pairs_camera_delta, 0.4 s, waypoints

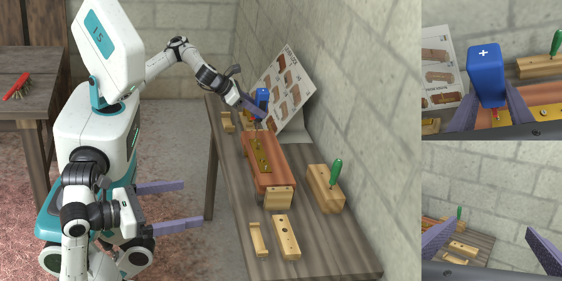R -55 147 1097, 93 -10 37, 36 52 -78, 128. L 184 -108 1685, 77 44 46, 14 59 -79, 42. Base. Camera 1944, 7 -81 -58

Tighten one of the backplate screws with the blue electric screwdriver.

R: position x=+1 y=+0 z=+1 rotation rx=+0.0 ry=+0.0 rz=+0.1 | L: position x=+1 y=+7 z=+5 rotation rx=-0.3 ry=+0.0 rz=+0.2 grip=-40 | base forward=+0 left=+0 turn_left=+0.0
